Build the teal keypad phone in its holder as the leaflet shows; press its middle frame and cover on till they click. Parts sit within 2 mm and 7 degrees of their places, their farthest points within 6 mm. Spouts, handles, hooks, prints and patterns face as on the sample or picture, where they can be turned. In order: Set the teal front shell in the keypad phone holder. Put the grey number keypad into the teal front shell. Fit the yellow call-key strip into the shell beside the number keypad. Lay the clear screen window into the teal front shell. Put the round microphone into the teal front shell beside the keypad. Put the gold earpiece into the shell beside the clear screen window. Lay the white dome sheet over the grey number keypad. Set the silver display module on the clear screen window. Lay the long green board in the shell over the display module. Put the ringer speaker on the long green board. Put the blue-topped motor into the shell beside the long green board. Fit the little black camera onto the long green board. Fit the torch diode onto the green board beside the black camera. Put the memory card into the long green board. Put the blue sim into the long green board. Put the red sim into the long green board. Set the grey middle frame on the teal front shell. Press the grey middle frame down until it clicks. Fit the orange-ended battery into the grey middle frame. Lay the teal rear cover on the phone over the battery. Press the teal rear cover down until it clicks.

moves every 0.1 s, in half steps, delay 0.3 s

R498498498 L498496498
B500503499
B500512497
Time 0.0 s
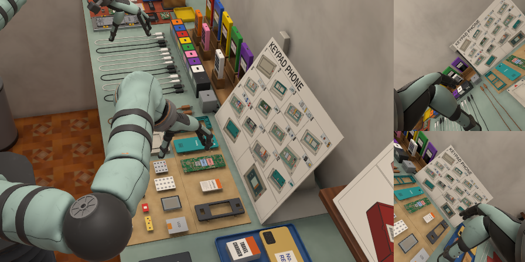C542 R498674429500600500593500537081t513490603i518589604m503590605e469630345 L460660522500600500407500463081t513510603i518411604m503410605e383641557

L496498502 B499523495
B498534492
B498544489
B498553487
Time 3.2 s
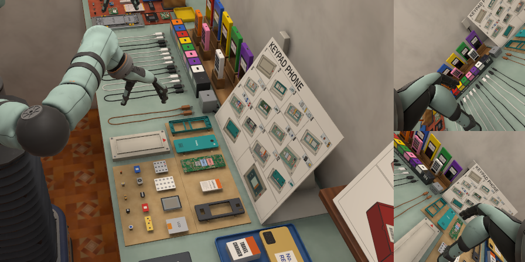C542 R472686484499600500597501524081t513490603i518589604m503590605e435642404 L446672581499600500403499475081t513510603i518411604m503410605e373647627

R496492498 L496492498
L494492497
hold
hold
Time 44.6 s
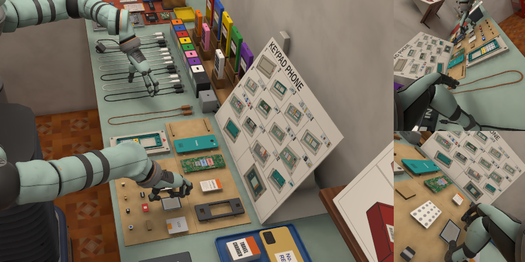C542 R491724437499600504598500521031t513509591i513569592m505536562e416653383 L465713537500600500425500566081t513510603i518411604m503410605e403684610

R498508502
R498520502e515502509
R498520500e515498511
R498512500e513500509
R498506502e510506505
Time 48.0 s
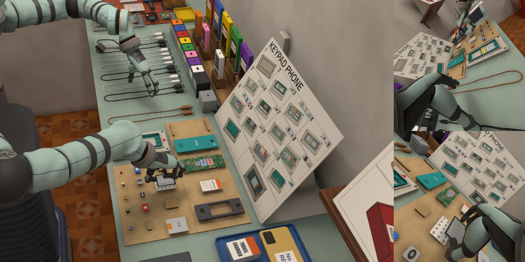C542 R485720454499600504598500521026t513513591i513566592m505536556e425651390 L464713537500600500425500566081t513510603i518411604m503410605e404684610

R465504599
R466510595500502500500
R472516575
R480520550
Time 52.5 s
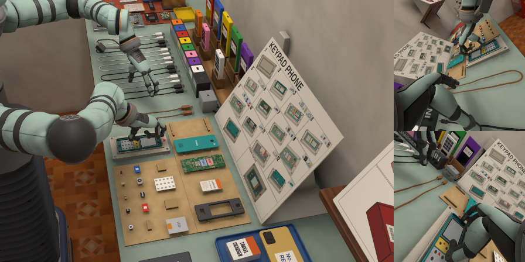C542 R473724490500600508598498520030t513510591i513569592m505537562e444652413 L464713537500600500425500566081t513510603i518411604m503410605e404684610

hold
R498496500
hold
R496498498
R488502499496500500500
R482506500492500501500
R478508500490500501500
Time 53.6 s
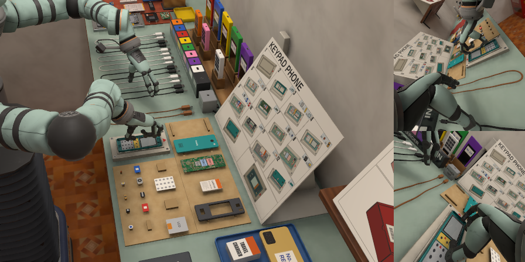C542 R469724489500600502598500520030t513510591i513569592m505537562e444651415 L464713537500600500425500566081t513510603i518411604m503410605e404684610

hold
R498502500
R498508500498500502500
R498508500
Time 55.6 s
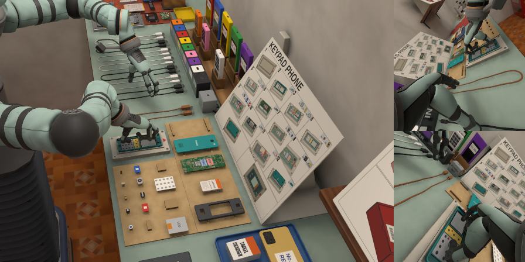C542 R467726489499600500598501520030t513510591i513569592m505537562e445651416 L464713537500600500425500566081t513510603i518411604m503410605e404684610

hold
hold
hold
R496488496500516498500t501506500i501494500
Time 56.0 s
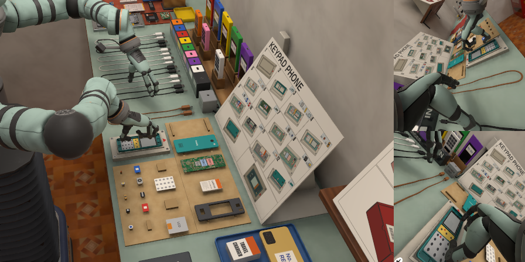C542 R467722487499600500598501520030t513510591i513569592m505537562e443649413 L464713537500600500425500566081t513510603i518411604m503410605e404684610

R493482489500532498500t501511500i501489500
R490486483500536498500t501511500i501488500
R488492481500536498500t501509500i501488500
R488496477500536498500i501494500
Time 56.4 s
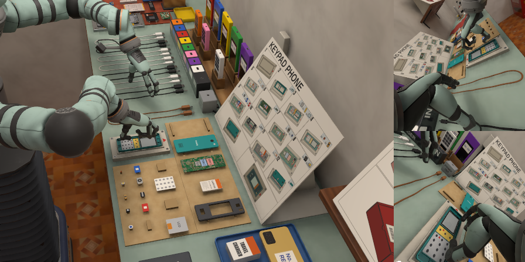C542 R467721486500600500600500508023t513515591i514564592m505537562e443648414 L464713537500600500425500566081t513510603i518411604m503410605e404684610

R488498477500536498500t501503500i501495500
R486498477498536500500t501505500i501496500
R486498477498536500500t500499499i500498499
R488498477498536498500t500499498i501496498m500500498
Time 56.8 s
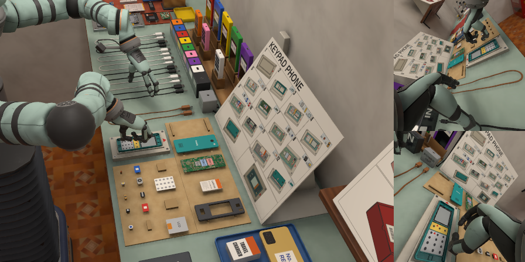C542 R465720481501600501598499480008t514524591i515553592m505537562e444647417 L464713537500600500425500566081t513510603i518411604m503410605e404684610

R488496477498534498500t500501500i500499500m500499500
R488496477500534498500t500503500m500500501
R488498477500536498500
R488498477498536500500t500500499
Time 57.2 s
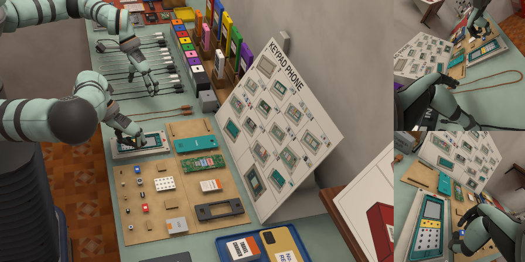C542 R462720476502600499589498455006t515525590i516549591m505537561e444646419 L464713537500600500425500566081t513510603i518411604m503410605e404684610

R486496479498536500500t500501499i500497499m500500499
R488496479498536498500t500501500i499500500m499500500
R488498477498536498500t500501500i500499499
R488498477498536500500t500503500i500498499m500500498
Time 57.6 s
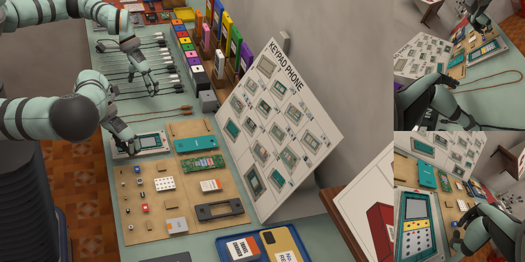C542 R460720471502600498573497432004t515527590i515549592m505537562e445646421 L464713537500600500425500566081t513510603i518411604m503410605e404684610

R488498477498536500500t500502500i500501500m501500500
R488498477498536500500m500500501
R488500477498536500500
R490510483498534498500
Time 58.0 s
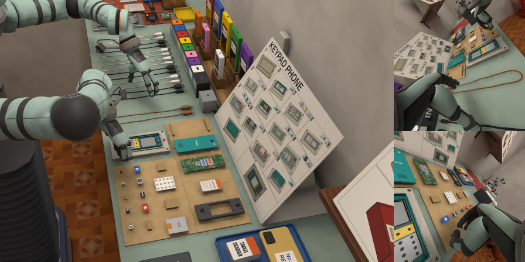C542 R458720466502600497551496414001t515529590i515548591m505537561e445646421 L464713537500600500425500566081t513510603i518411604m503410605e404684610

R493518489498532498500
R495512494500520500500
R498502498500506500500
hold
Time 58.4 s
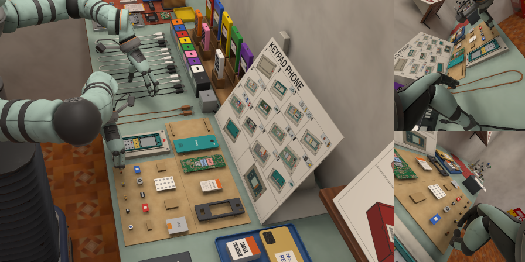C542 R456723462502600495527495404001t515529590i515550591m505537563e446649421 L464713537500600500425500566081t513510603i518411604m503410605e404684610

hold
hold
hold
hold
R502510502
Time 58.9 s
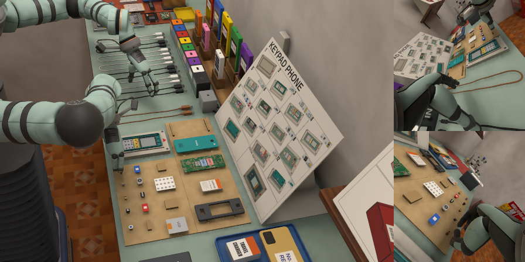C542 R456723461501600495524495403001t515529590i515550591m505537563e446650421 L464713537500600500425500566081t513510603i518411604m503410605e404684610

R504520504
R504520502
R500514500
R498508500
R498504500
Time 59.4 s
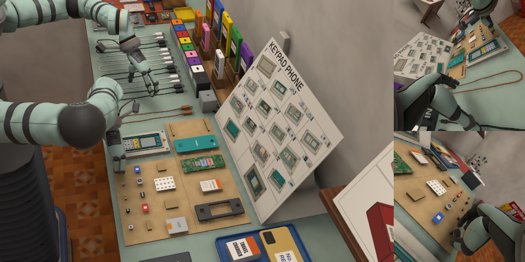C542 R457727462501600495524495403001t515529590i515550591m505537563e448653422 L464713537500600500425500566081t513510603i518411604m503410605e404684610

hold
R498498500
hold
hold
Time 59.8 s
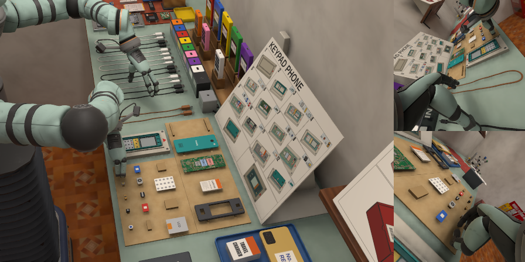C542 R457729462501600495524495403001t515529590i515550591m505537563e448654422 L464713537500600500425500566081t513510603i518411604m503410605e404684610

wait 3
Rt500504501i500496501
hold
Rt500504500i500495500
Rt500504500i501495499
Rt500504500
Rt500500499i500498499m500500499
Ri500498498m500500498
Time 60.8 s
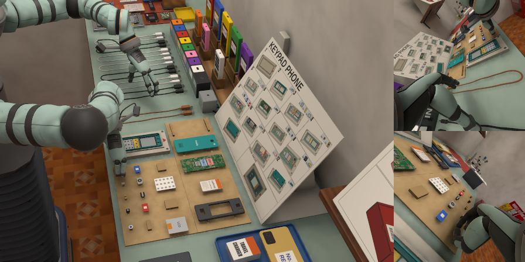C542 R457729462501600495524495403000t515533591i515546592m505537563e448654422 L464713537500600500425500566081t513510603i518411604m503410605e404684610

hold
Rm500500498
hold
R498496500
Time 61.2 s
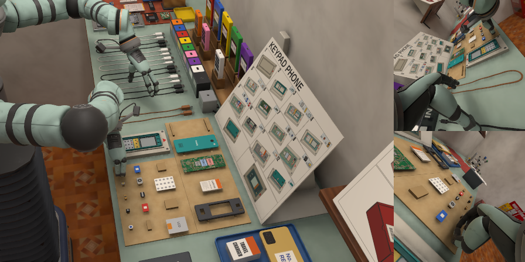C542 R457729462501600495524495403000t514532591i516545592m505537561e448654422 L464713537500600500425500566081t513510603i518411604m503410605e404684610

R498494500
R498494500
R498488500t501502499
R498480498
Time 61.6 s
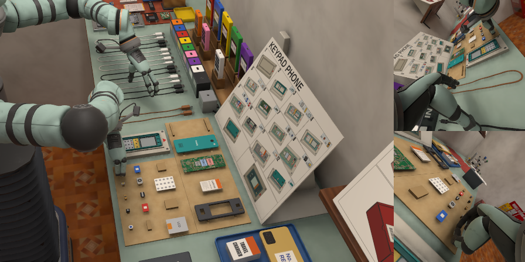C542 R457729462501600495524495403000t514532590i516545591m505537560e448654422 L464713537500600500425500566081t513510603i518411604m503410605e404684610

R497470506
R494462521
R492464541502502500500
R489480559502502502500
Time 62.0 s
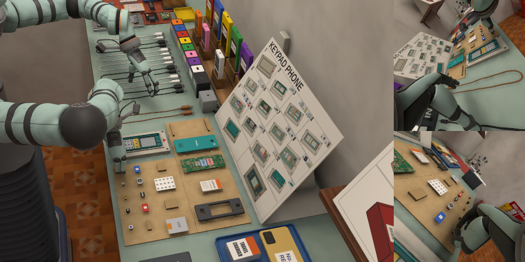C542 R457726462501600495524495403000t515532590i516545591m505537560e447651422 L464713537500600500425500566081t513510603i518411604m503410605e404684610

R488498569
R486508573
R487514563502500500500
R490520545
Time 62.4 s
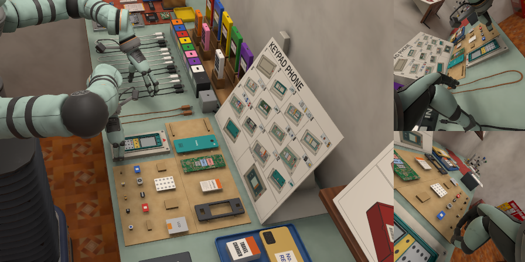C542 R455721473501600496524496403000t515532590i516545591m505537560e450650433 L464713537500600500425500566081t513510603i518411604m503410605e404684610

R494516525504500500500
R497506508
hold
R498498498500500500500
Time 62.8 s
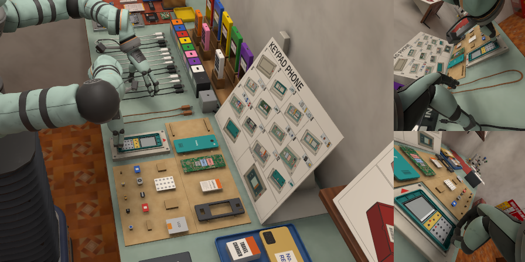C542 R453725485501600496523496403000t515532590i516545591m505537560e452654443 L464713537500600500425500566081t513510603i518411604m503410605e404684610

hold
hold
hold
hold
hold
